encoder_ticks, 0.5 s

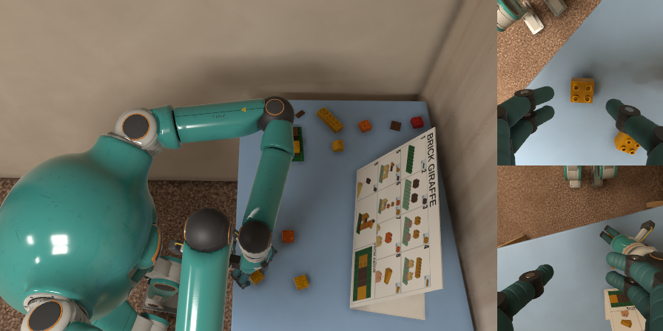R joints 128 52 -47 109 121 -116 7, 365 -75 354, 0 0 -100, 0 100 0, 55, tips 0 -37 145, 12 35 146, -12 35 146. L joints 113 49 -83 117 -89 81 145, 406 47 64, -1 1 -100, 61 79 0, 55, tips 0 36 145, 12 -35 146, -12 -35 146. Torso joints 384. Base. Camera 499 -334 1253, -13 50 -86, 97 22 -2
3508,2642,1512,3283,3424,731,2127,55,0,-37,145,12,35,146,-12,35,146,3330,2609,1107,3382,1030,2971,3694,55,0,36,145,12,-35,146,-12,-35,146,384,0,0,2048

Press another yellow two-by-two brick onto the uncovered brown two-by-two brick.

3507,2642,1512,3283,3424,731,2126,56,0,-38,145,12,36,146,-12,36,146,3312,2607,1098,3378,1008,2959,3689,45,0,32,145,12,-31,146,-12,-30,146,384,0,0,2048
